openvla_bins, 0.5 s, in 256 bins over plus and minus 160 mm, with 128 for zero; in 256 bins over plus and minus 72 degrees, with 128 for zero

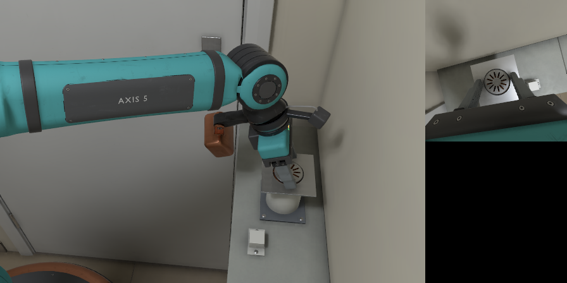R 145 49 806, 37 66 65, -13 73 -67, 62. Camera 739, 0 -68 -74

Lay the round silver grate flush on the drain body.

127 122 121 128 128 128 141
